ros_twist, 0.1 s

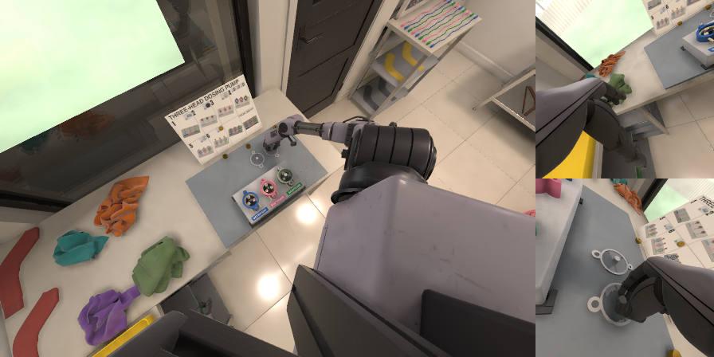R 312 -506 831, 0 0 -100, 90 43 0, 12, tips 16 33 124, 22 62 125, 5 59 125, -11 40 66, -27 38 60. L 250 240 1022, 0 0 -100, -94 34 0, 96, tips 15 12 123, 26 -105 124, 5 -106 125, -16 -106 122, -40 -102 103. Base. Camera 177 -49 1732, 10 -30 -95, -94 -33 0

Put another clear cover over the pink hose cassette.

right_twist: {linear: {x: 0.000, y: 0.000, z: 0.000}, angular: {x: 0.00, y: 0.00, z: 0.00}}
right_gripper: {position: 0.009}
right_thumb: {thumb_x: -0.004, thumb_y: -0.021, thumb_z: 0.004}
right_index: {index_x: -0.001, index_y: -0.015, index_z: 0.000}
right_middle: {middle_x: 0.000, middle_y: 0.019, middle_z: 0.002}
right_ring: {ring_x: 0.000, ring_y: 0.000, ring_z: 0.000}
right_little: {little_x: 0.000, little_y: 0.000, little_z: 0.000}
left_twist: {linear: {x: 0.000, y: 0.000, z: 0.000}, angular: {x: 0.00, y: 0.00, z: 0.00}}
left_gripper: {position: 0.096}
left_thumb: {thumb_x: 0.000, thumb_y: 0.000, thumb_z: 0.000}
left_index: {index_x: 0.000, index_y: 0.000, index_z: 0.000}
left_middle: {middle_x: 0.000, middle_y: 0.000, middle_z: 0.000}
left_ring: {ring_x: 0.000, ring_y: 0.000, ring_z: 0.000}
left_little: {little_x: 0.000, little_y: 0.000, little_z: 0.000}
cmd_vel: {linear: {x: 0.000, y: 0.000}, angular: {z: 0.00}}
